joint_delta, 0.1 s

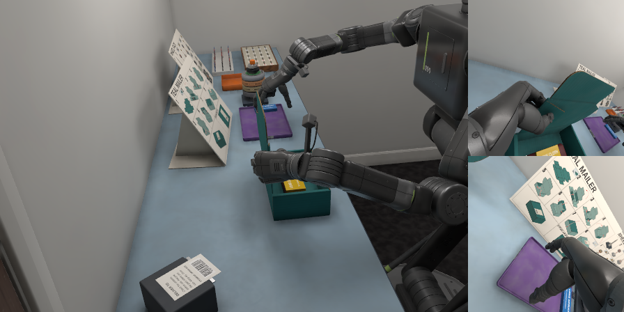R joints 53 60 -57 112 42 -76 43, 488 -304 1007, 1 -16 -99, 100 5 0, 96, tips 15 -11 123, 24 104 125, 6 105 126, -10 40 66, -22 39 60. L joints 30 22 1 88 75 -69 29, 558 177 1080, -1 -93 -37, -100 -1 3, 1, tips 17 -36 122, 20 -52 125, 5 -52 123, -11 -53 119, -28 -54 108. Torso joints 388. Base. Camera 636 1140 1617, 1 -88 -48, -100 4 -8

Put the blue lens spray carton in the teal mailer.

R480563517457535574431500t500500500i500500500m500500500r500500500l500500499 L497498497499496500500499t497471486i498522488m500513492r500503499l500500500 B500500500
